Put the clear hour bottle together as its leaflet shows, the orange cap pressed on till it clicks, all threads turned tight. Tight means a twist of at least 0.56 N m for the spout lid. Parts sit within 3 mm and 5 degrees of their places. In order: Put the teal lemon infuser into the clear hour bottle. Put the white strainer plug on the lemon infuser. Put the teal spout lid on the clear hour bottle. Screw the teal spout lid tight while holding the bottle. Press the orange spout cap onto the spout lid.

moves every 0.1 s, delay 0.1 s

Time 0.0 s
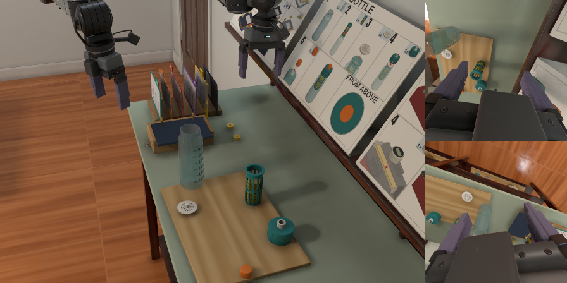C533 R433650529508600500428505569094e383598607 L529651568496600492595506529094e489603647

hold
R495502504499497500500
R488505510497493500500
R477510518495487500500
R467514526494481500500
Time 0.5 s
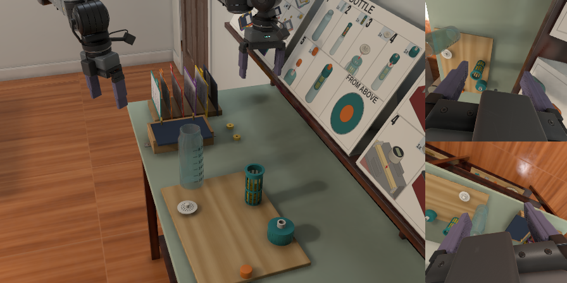C533 R427652533508600497421508560094e378602613 L529651568496600492595506529094e489603647

R460517531492478501500
R458518533491476502486
R457519534491476502500
R457518534491476503500
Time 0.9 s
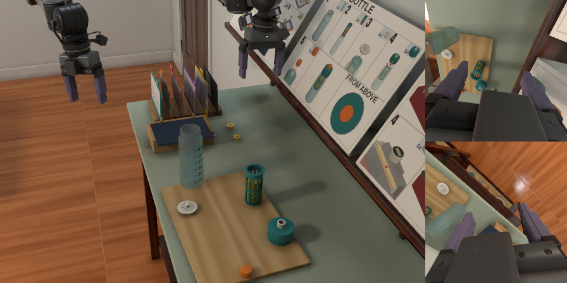C533 R409660547509599486404512527080e361607634 L529651568496600492595506529094e489603647

R457518534491476504500
R457518533491476504500
R458518533492477504500
R460517531492478505500e438479522
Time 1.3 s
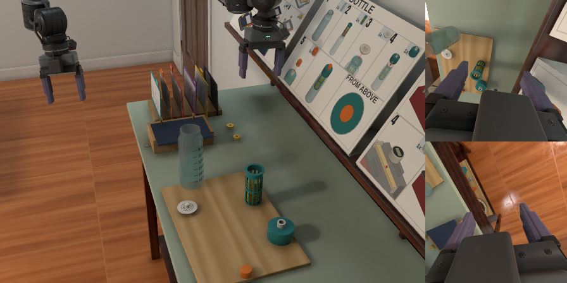C533 R390668562510597476401507488080e340603653 L529651568496600493595506529094e489603647

R468513525493482505500
R477509517495488503500
R489505510497494501500
hold
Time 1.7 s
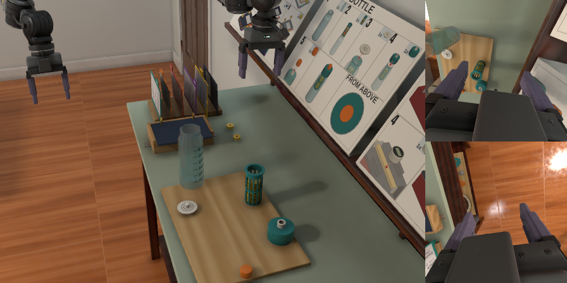C533 R379672571510595470405500468080e320595656 L529651568496600493595506529094e489603647

hold
hold
R500501500 L498500501500501500500
L491500506500506499500
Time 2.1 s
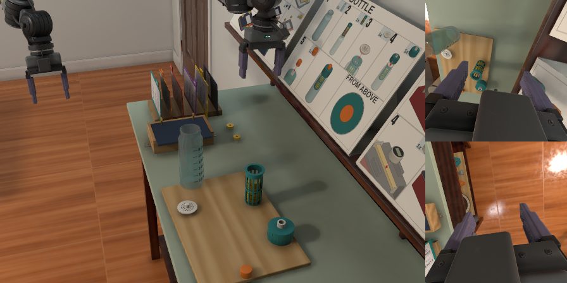C533 R379672571510595470405500468080e320595656 L529651568496600492596506529094e489603648

R500500500 L481499514500514499500
L469499523501523498500
L459499529501530497500
L455499533501532498500
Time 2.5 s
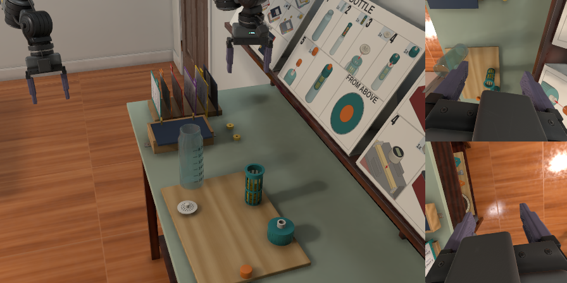C533 R379672571510595470405500468080e320595656 L516650577498600494600502496094e486606662

L457499531501531498500
R500500500500499500500 L467499523501524499500
L478499515500516500500
L490499507500508500500
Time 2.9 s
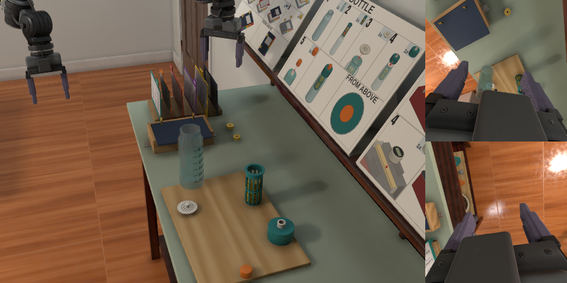C533 R379672571511595470405500468080e320595656 L501650588498600496591500460094e484606676

hold
L500500500
hold
hold
L501500500500501500500
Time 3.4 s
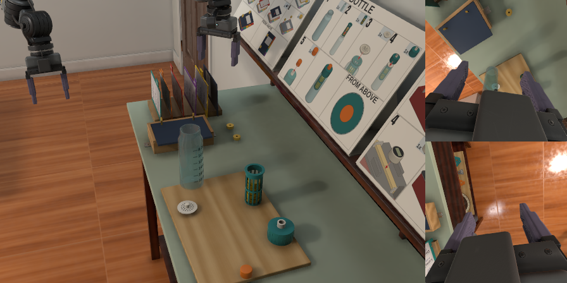C533 R379672571510595470405500468080e320595656 L500650589498600496591500458094e484606677

L501501501500504499500
L502503504500507498500
L503505506499511497500
L503506508499514496500
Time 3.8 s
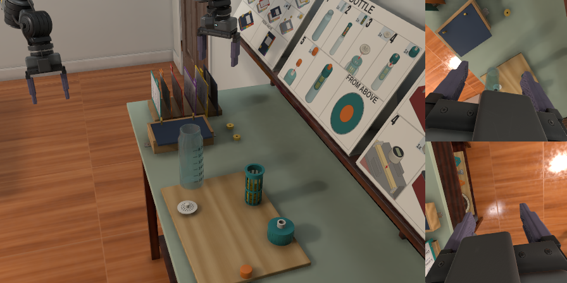C533 R379672571511595470405500468080e320595656 L501651590500600496587498450094e484606679

L503506510499518495500e508498515
L504507511499522494500e510497517
L503508513500526493500e509496519
L502509515500529492500e508494522
